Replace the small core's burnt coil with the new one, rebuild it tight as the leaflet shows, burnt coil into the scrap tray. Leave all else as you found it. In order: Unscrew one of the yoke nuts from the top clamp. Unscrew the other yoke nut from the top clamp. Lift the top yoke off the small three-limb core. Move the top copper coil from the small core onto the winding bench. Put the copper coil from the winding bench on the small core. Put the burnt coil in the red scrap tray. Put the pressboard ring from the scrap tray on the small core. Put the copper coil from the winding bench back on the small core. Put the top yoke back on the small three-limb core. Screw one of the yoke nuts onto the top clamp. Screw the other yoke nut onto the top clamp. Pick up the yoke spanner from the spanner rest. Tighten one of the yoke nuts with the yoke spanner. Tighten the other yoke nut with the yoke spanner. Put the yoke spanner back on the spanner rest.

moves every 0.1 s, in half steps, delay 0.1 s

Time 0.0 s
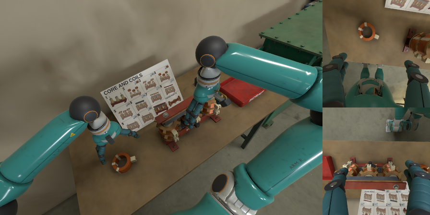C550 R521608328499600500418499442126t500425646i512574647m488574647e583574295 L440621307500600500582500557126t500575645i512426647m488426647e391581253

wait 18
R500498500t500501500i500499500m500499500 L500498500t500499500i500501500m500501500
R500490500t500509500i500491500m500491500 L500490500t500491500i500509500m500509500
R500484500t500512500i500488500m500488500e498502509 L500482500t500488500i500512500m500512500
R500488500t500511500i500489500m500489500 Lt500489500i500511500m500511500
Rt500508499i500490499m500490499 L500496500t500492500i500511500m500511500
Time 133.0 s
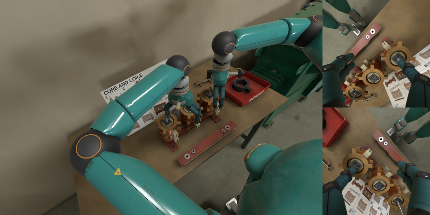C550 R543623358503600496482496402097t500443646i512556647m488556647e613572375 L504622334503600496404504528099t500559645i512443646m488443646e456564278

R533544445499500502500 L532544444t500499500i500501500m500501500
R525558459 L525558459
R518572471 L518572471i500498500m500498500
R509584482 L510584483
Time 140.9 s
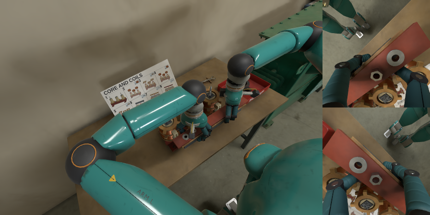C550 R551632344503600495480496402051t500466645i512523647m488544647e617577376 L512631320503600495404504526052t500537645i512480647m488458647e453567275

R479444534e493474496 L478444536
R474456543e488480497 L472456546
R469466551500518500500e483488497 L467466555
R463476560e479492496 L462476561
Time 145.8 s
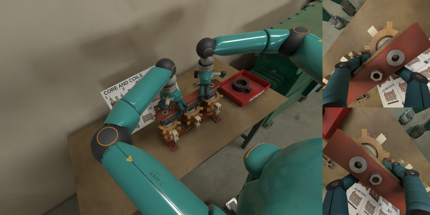C550 R532634376503600495479496402051t500465645i512523647m488543647e604580375 L493633352504600496404505526052t500538645i512480647m488458647e459572286

Re503494499
hold
hold
R500488496 L501488498
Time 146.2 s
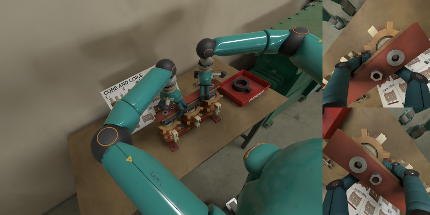C550 R532634376503600495480496402051t500466645i512523647m488543647e604580375 L493633351504600496403505526052t500538645i512480647m488458647e459573286

R500490496 L501490498
R502492497e502496501 L501492498
R502492497e503498499 L501494498
R502496497e503500499 L501496498
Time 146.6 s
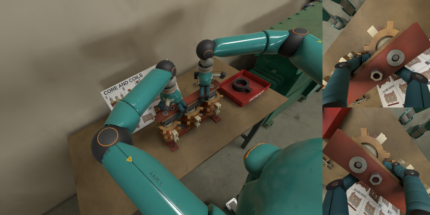C550 R532636376503600495480496402051t500466645i512523647m488543647e604581375 L493635351504600496403505526052t500538645i512480647m488458647e459573286

R502496497e503498499 L501494498
R502498497e502500501 L502498497
R500496496e502498501 L501496498
R499494497e503496499 L499494497
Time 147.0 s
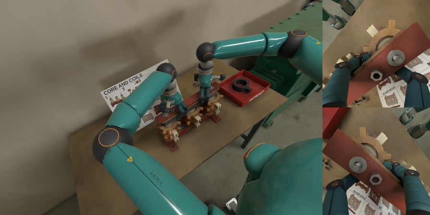C550 R532638375503600495480496402051t500465645i512523647m488543647e604582375 L493637351504600496403505526052t500538645i512480647m488458647e459575286

R502492497e503496499 L501492498
Re501498498
Re500498500
hold
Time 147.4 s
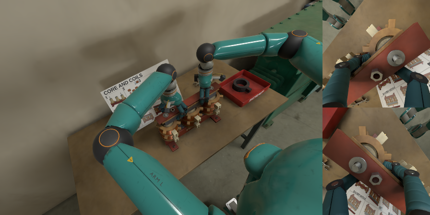C550 R532639375503600495479496402051t500465645i512523647m488543647e605583375 L493637351504600496403505526052t500538645i512480647m488458647e459575286

hold
R500496496e502498501 L501496498
R500500496e500500500 L501500498
Re500500500
hold
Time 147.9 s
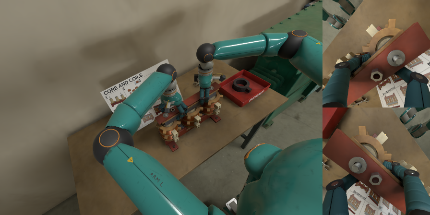C550 R532639375503600495479496402051t500465645i512523646m488543646e604583375 L493638351504600496403505526052t500538645i512480647m488458647e459575286

hold
R502502497
R502504497
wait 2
R502518497500510500500t500519495i500486495m500484498 L501512498499488502500t500481496i500515495m500516498
R502516497500504500500t500501500i500499500m500500501 L501512498499494502500t500499500i500501500m500500501
R502512497499500497500t500498500i500502500m500502500 L501508498497496501500t500502500i500499500m500498500
